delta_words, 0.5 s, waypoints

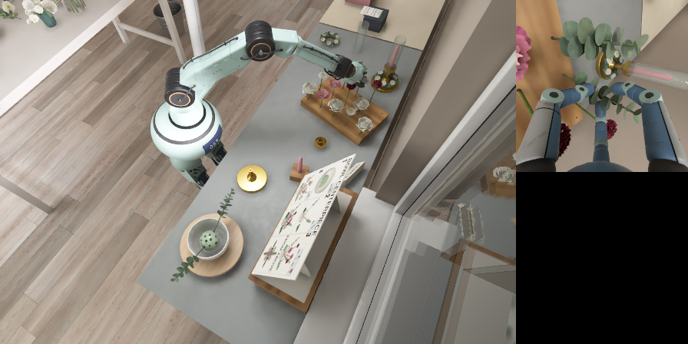R 398 1062 1092, 54 69 47, 79 -62 0, 27, tips 0 -22 146, 21 13 146, -17 7 145. Base. Camera 1236, -6 87 50, 100 7 0

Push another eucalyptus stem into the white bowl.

R right 1 up 56 near 2 tipaway 0 close 15t500507497i492488495m502502500 B500500500
